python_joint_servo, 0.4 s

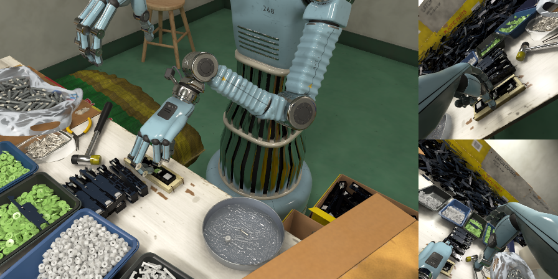R joints 103 45 -55 104 55 -98 74, 612 7 318, 0 0 -100, 100 0 0, 108, tips 16 23 126, 25 155 127, 7 155 127, -11 156 122, -28 156 103. L joints 40 13 -21 109 -2 -91 33, 609 57 39, -5 1 -100, -100 -2 5, 33, tips 16 -65 127, 25 -115 127, 7 -115 127, -9 -63 71, -21 -60 63. Torso joints 260. Camera 998 556 626, -58 -49 -64, -65 76 1
right.servo_j([1.800, 0.782, -0.965, 1.823, 0.963, -1.706, 1.292])
right.gripper.move(0.108)
right.move_thumb(0.016, 0.023, 0.126)
right.move_index(0.025, 0.155, 0.127)
right.move_middle(0.007, 0.155, 0.127)
right.move_ring(-0.011, 0.156, 0.122)
right.move_little(-0.028, 0.156, 0.103)
left.servo_j([0.702, 0.228, -0.358, 1.896, -0.037, -1.582, 0.581])
left.gripper.move(0.033)
left.move_thumb(0.016, -0.065, 0.127)
left.move_index(0.025, -0.115, 0.127)
left.move_middle(0.007, -0.115, 0.127)
left.move_ring(-0.009, -0.063, 0.071)
left.move_little(-0.021, -0.060, 0.063)
torso.move(0.260)

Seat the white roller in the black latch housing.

left.servo_j([0.750, 0.244, -0.310, 1.925, 0.006, -1.650, 0.548])
left.gripper.move(0.023)
left.move_thumb(0.016, -0.069, 0.128)
left.move_index(0.026, -0.109, 0.127)
left.move_middle(0.007, -0.109, 0.127)
left.move_little(-0.020, -0.060, 0.063)
